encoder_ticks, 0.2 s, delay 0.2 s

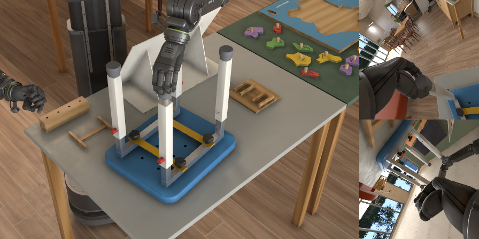R joints 26 68 -89 101 -124 -57 94, 413 -230 179, 99 14 -3, -12 96 27, 0, tips 18 37 67, 15 41 105, 5 37 63, -8 34 56, -18 33 50. L joints 84 31 -70 73 77 -67 5, 658 115 406, 0 -1 -100, -81 58 -1, 35, tips 13 -15 105, 17 -62 105, 3 -63 106, -11 -56 102, -23 -58 92. Torso joints 791. Base. Camera 1681 -83 1203, -73 17 -66, 22 98 1
2344,2823,1031,3199,638,1394,3118,0,18,37,67,15,41,105,5,37,63,-8,34,56,-18,33,50,3008,2397,1252,2875,2927,1281,2100,35,13,-15,105,17,-62,105,3,-63,106,-11,-56,102,-23,-58,92,791,0,0,2048

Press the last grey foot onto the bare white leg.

2344,2823,1031,3199,638,1394,3118,0,17,37,68,15,40,105,5,36,63,-8,33,56,-18,33,50,3006,2400,1250,2878,2923,1281,2100,20,14,-30,102,17,-54,104,3,-57,104,-11,-56,102,-23,-58,92,791,0,0,2048
